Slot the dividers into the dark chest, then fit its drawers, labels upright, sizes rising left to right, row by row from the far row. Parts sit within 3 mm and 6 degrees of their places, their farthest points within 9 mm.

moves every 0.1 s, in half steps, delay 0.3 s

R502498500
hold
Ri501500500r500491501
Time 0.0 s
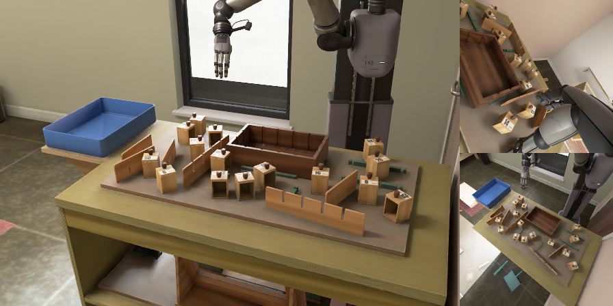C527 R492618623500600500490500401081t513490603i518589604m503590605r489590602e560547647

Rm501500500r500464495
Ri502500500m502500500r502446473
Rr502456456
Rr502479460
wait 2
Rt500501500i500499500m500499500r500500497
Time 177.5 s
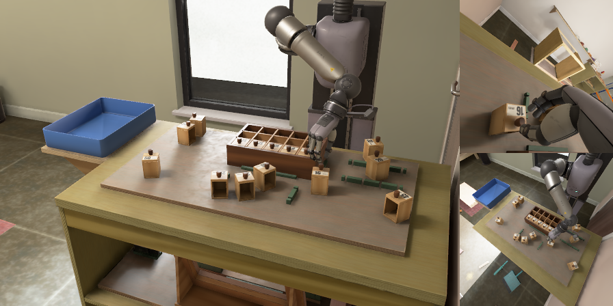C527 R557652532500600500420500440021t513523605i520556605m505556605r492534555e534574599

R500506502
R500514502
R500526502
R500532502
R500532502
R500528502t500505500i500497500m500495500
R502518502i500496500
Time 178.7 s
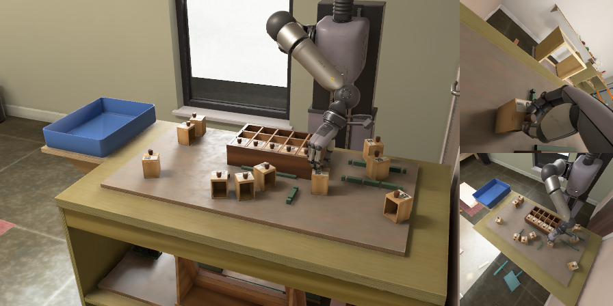C527 R557659532500600500420500440012t513527605i520552605m505551606r492534555e535577597

Ri500495500
Rt500509497i499496498m500494498
Rt501517495i498494497m499491497r500500498
Rt502523492i498493496m499490496
R502494502i498492497r500500497
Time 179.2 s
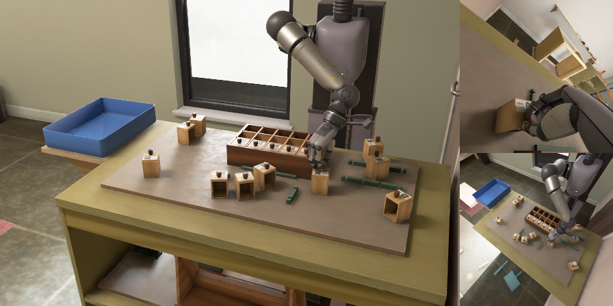C527 R557659532500600500420500441009t513527605i521547606m505549605r492534555e535577598

R500482500t502520493
R500456500t502519493r500500498e492482508
R500426500i498490496r500500498e489468517
R502404504500492502500e482454527
R501392512500476502500t501518493m500490495r500500498e470444540
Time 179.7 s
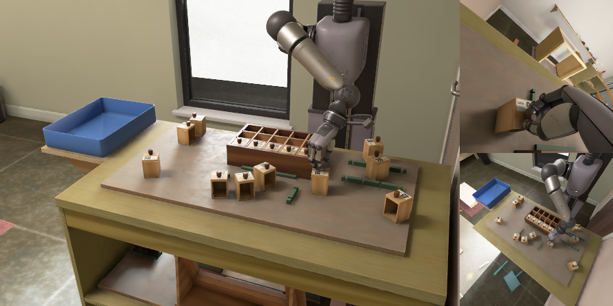C527 R557658532500600500420500440005t513530605i521548605m505548605r492534552e534576598

R499402518500456500500
R499424526500436500500r500500498
R498450530500424500500
R500468532502418500500e423484556
R500478532502418500500r500501499e419500555
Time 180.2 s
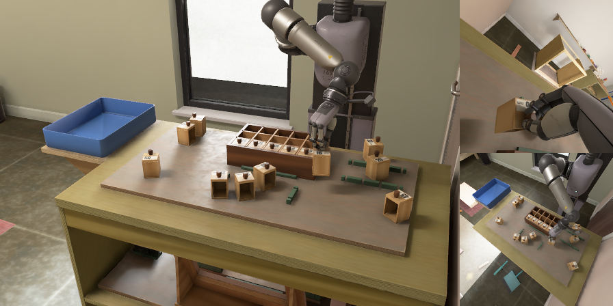C527 R557640534500600500429500429005t513530605i521548605m505548605r492534550e527566606

R500484532502416500500
R498488532500416498500
R500492534500416498500
R500494534500416498500r500501499
R500496534500416500500e438540538
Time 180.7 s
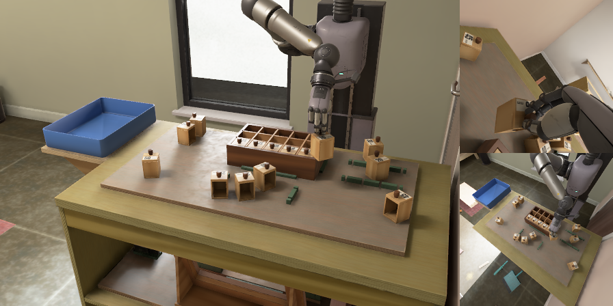C527 R556634540499600501478501402005t513530605i521548605m505548605r492535548e512565617

R500498532500416500500e442550531
R500498532500416500500e447558525
R500500530500416500500e455560519
R500498530500416500500e463564510
R500498532500416500500
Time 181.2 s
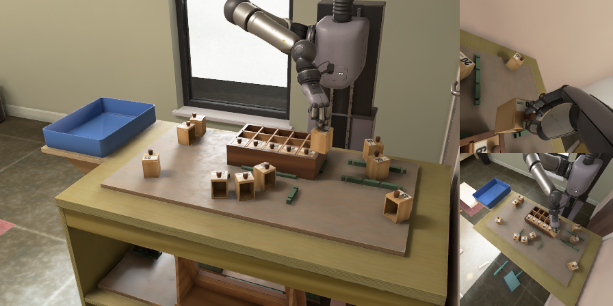C527 R556633547500600501536501407005t513530605i521548605m505548605r492536547e500573625

R500498532500414500500
R500500532500414498500
R500500532500414498500
R500502532500414498500
R500502532500414500500e508536473
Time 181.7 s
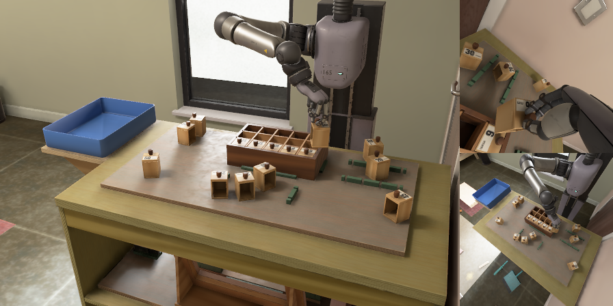C527 R555633553499600500581501442005t513530605i521548605m505548605r492536547e494585625

R502506532500416500500
R500508532500416500500
R502514532500418500500m500489494
R500520530500424500500
R501526524500436500500
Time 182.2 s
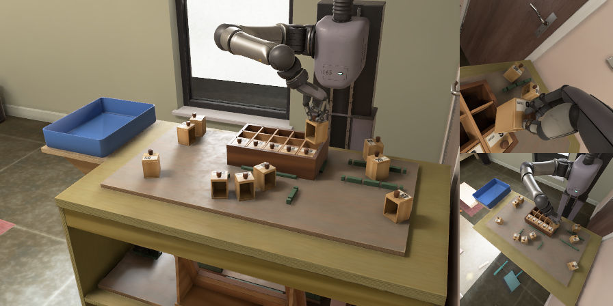C527 R555634560500600500600500497005t513530605i521548605m505548605r492536547e496591620

R501530516500456500500
R503526510500474500500
R502518506
hold
hold
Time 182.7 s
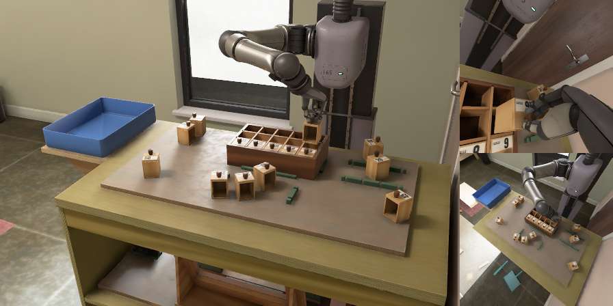C527 R554639564500600500591500541005t513530605i521548605m507548605r492536547e499594616

hold
hold
R500500498500506492500
R498500496497512486500
R498500496497512486500e483520519
R500500498498508492500
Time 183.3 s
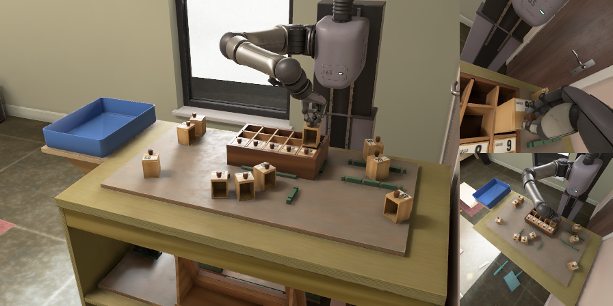C527 R555641565500600500590500544005t513530605i521548605m507548605r492536547e499595616

R502500500
hold
Rt502518493
hold
hold
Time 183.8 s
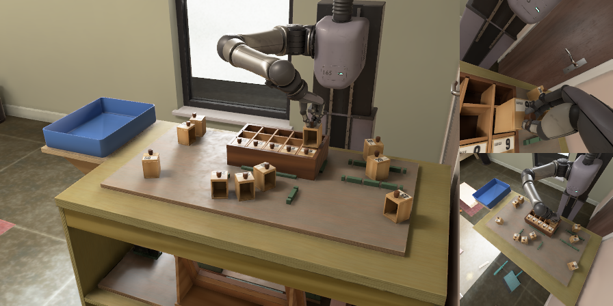C527 R554641564507600498592494539005t513530605i521548605m507548605r492536547e497598618

R504498502500498506500
R506500502501494510500
R506500502501494510500
R506502500
R504506500
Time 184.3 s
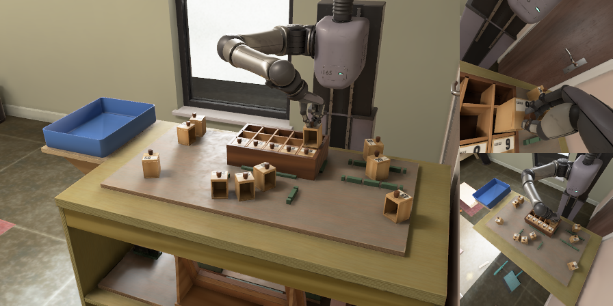C527 R554641564505600498592496539005t514530605i521548605m507548605r492536547e497597617

R502510500
hold
hold
hold
hold
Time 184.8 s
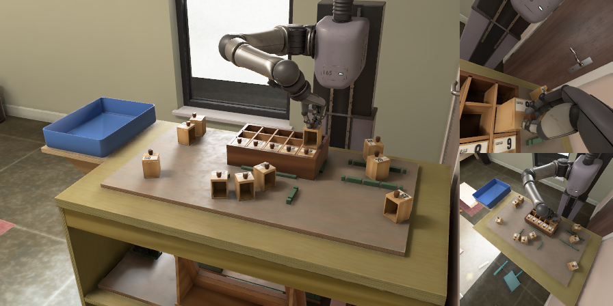C527 R555642564502600499591499541005t514530605i521548605m507548605r492536547e498597616

R502496502
R502492502
R502488502
R502488500
hold
R502494500i497492497m498488494
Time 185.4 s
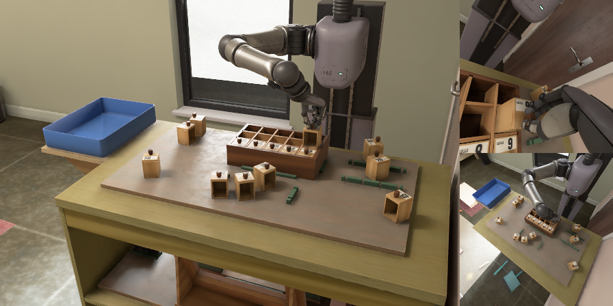C527 R555642564502600499591499541005t514530605i521548605m507548605r492536547e498597616

hold
hold
hold
R504500502500498502500
R504500502502496502500
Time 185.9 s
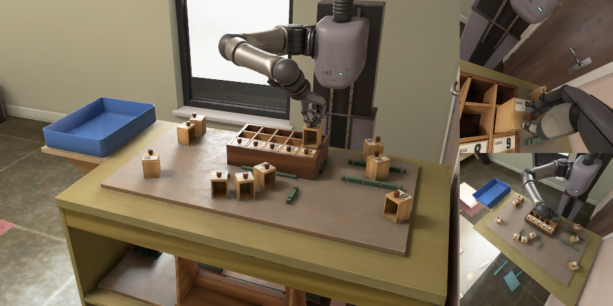C527 R554641564502600499591499541006t514529605i521548605m508547605r492536547e498596616

R504506500
R504510500
R504510500
hold
R502502502t500517494i498493497m497490494
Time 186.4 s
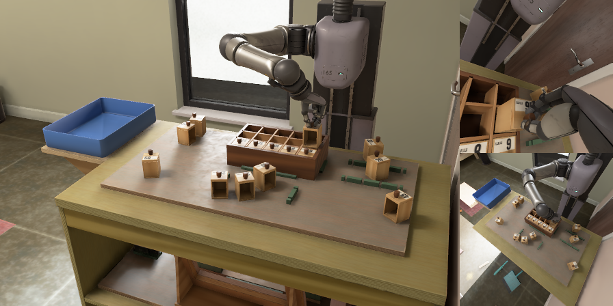C527 R555642564501600500590499543006t514529605i521548605m508547605r492536547e499596615

hold
Ri498493498
Ri498494498m498490495
hold
R504500500
R502508502498500500500
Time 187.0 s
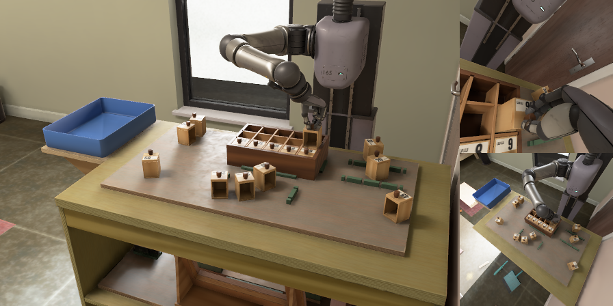C527 R555643564501600500590499543006t514529605i520548605m506547605r492536547e499597615

R502520502496500498500t502518493i499493497
R502534502m499489494
R502546502t502519493
R502556502498500498500
R502562502t501519493
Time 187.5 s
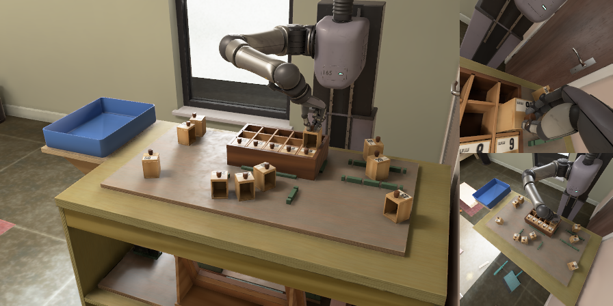C527 R555646564502600498590499543006t514529605i521548605m506547605r492536547e498598616

R502554500e500530498
R502542500
hold
R502510502
hold
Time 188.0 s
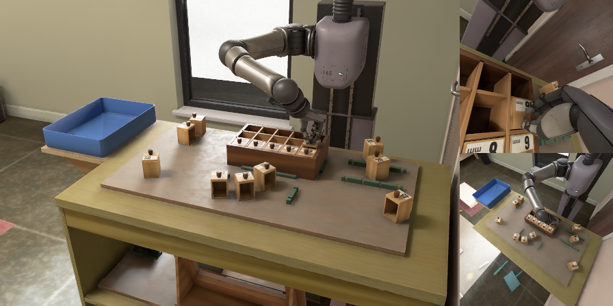C527 R555657564503600498590499543006t514529605i521548605m507547605r492536547e498603616

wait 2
R502502500t500514495i498495498m498491495
R502500500t500505499i499498500m499497499
R502498500t500499500i500501500m500501500
R500494500t500498500i500502500m501502500
R500480500t500497500i500503500m501503500
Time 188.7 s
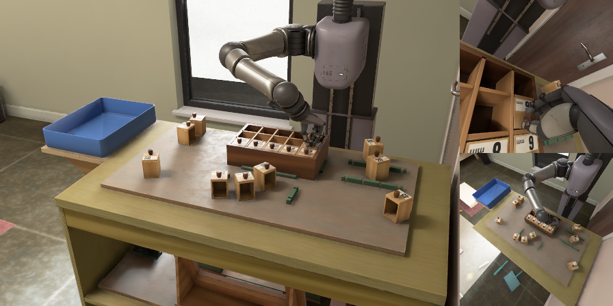C527 R555658564503600497590499543006t514529605i521548605m507547605r492536547e498603616

R496464504500502500500t500496500i500504500m501504500
R479448517500512500500t499494500i500507500m500507500r500499504
R454444537502526500500t499496500i499504500m498505500
R423454558502542500500r500500505e434484606
R400472576502554500500r500499505
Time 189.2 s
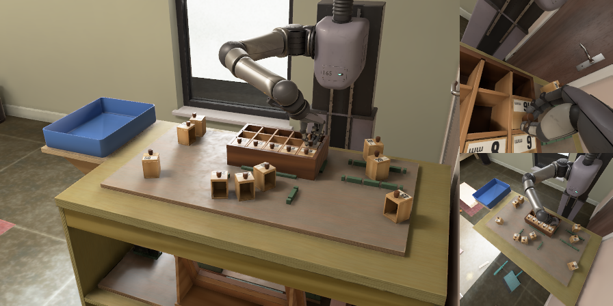C527 R554654565503600497591499542015t514525605i521553605m508552605r492536547e497601617

R389486584500560502500
R385496587500564502500r500499503
R385498587502564502500
R385498587502564500500
R383498587502564500500
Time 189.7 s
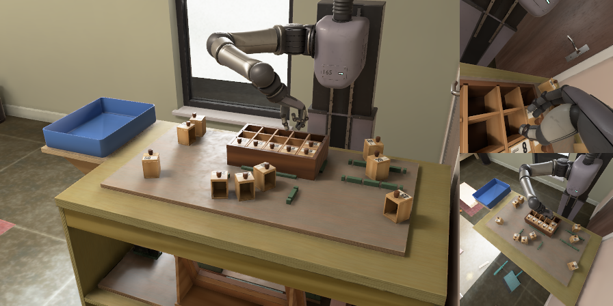C527 R537647577502600497599499512021t513522605i520556605m506556605r492534554e484599643

R383498587502564500500
R383500587502564500500
R383500587502564502500
R383498587502564502500
R383498587502564502500
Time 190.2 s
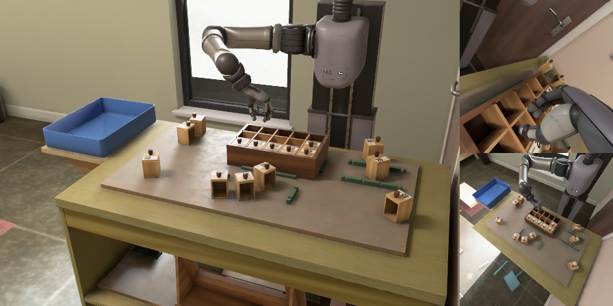C527 R513647595501600498594499467022t513522605i520556605m506556605r492534555e484602677

R383498585502564500500e550514595
R383500585502564500500e551510583
R381500585502564500500
R383500585502562500500
R390506578502558500500
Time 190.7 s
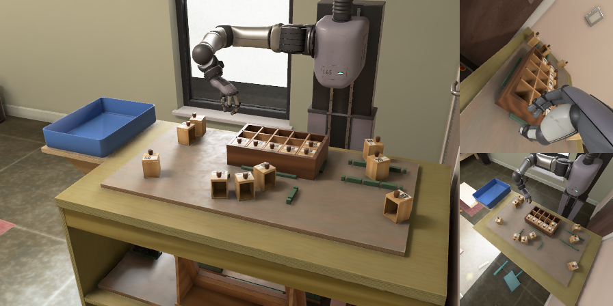C527 R489647613500600498571499429022t513522605i520556605m506556605r492534555e494606699

R404514570502552500500
R429522550502540500500
R454526533502526500500
R477520515
R490512507500506502500
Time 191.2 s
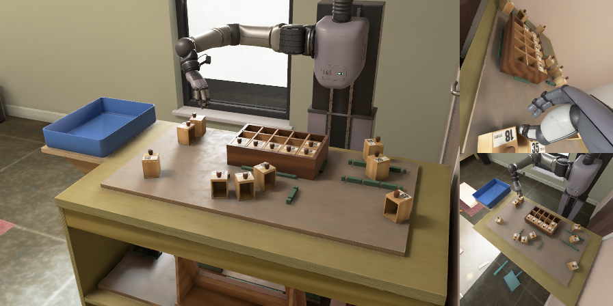C527 R466649629500600499536499407022t513522605i520556605m506556605r492534555e501607708

hold
hold
hold
hold
hold
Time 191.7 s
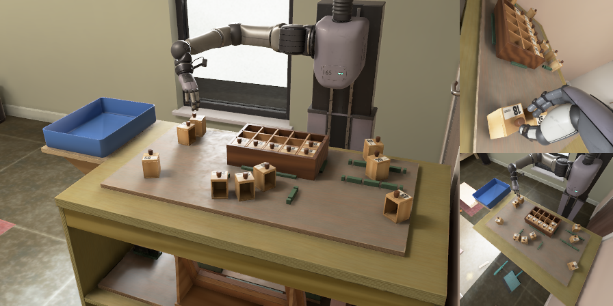C527 R462652633500600500528500404022t513522605i520556605m506556605r492534555e502607709

R502498496
hold
R502500496
hold
R502500498
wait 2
R502506498
R502514498
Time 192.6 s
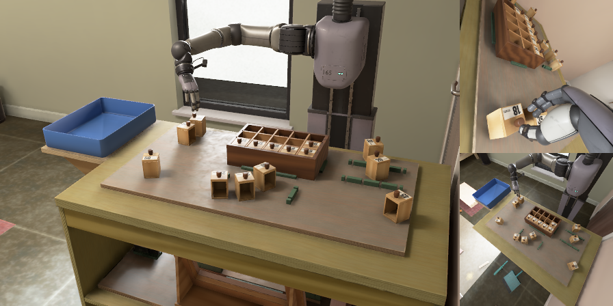C527 R462652632500600500528500404022t513522605i520556605m506556605r492534555e502607709

R502526500
R502534500
R502534500
R502528500t500506500i500495500m500496500
R502518500t500507500i500494500m500495500
R502510500t500507500i500494500m500495500
